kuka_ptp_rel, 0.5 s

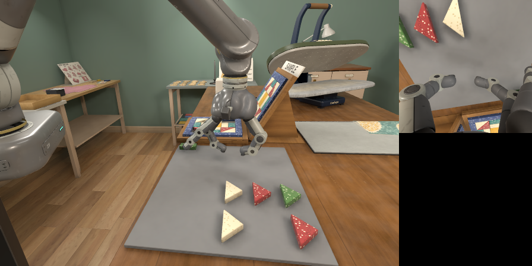R joints 33 37 30 100 -38 58 -148, 611 -88 61, 0 2 -100, -77 64 2, 37, tips 0 -32 158, 30 125 157, 0 29 160, -30 125 157. Torso joints 791. Base. Camera 365 -609 340, 26 89 -36, 95 -30 -4

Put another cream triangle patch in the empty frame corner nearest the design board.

PTP_REL {A1 10.48, A2 -0.02, A3 0.76, A4 3.39, A5 -1.73, A6 -3.06, A7 -17.60}
GRIP(37.6)
